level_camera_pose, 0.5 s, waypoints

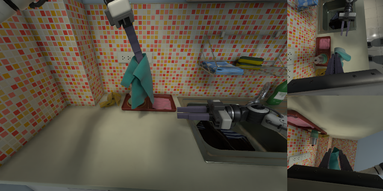R 163 307 354, -94 21 26, -26 0 -96, 32. L -12 82 389, 31 93 21, 8 20 -98, 2. Base. Head 3 31. Camera 452, 0 52 85, 100 0 0
R541577338406521526474500404032 L497520347531593521508520402002 B500500500 E500500

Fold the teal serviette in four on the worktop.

R536575336404499527473500404032 L497520347531593521508520402004 E500501
